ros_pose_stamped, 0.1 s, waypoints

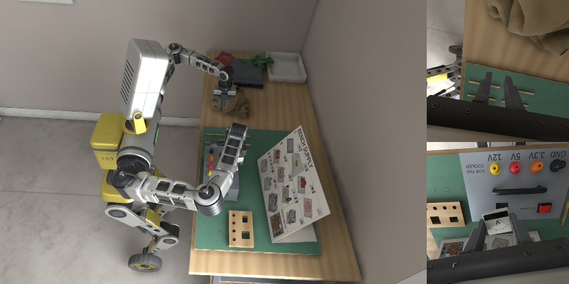R 424 -36 1007, 0 0 -100, -18 98 0, 43. L 386 375 964, 0 0 -100, 100 0 0, 23. Base. Camera 310 -742 1988, 2 64 -76, 100 3 5
right_pose: {position: {x: 0.4244, y: -0.0362, z: 1.0066}, orientation: {x: -0.090, y: 0.996, z: -0.001, w: 0.001}}
right_gripper: {position: 0.0428}
left_pose: {position: {x: 0.3863, y: 0.3746, z: 0.9639}, orientation: {x: -0.708, y: -0.706, z: 0.000, w: 0.000}}
left_gripper: {position: 0.0235}
base: {forward: 0.0000, left: 0.0000, turn_left: 0.000}

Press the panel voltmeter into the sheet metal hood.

right_pose: {position: {x: 0.4274, y: -0.0260, z: 0.9711}, orientation: {x: -0.002, y: 1.000, z: 0.000, w: 0.002}}
right_gripper: {position: 0.0329}
left_pose: {position: {x: 0.3861, y: 0.3741, z: 0.9644}, orientation: {x: -0.708, y: -0.707, z: -0.002, w: 0.000}}
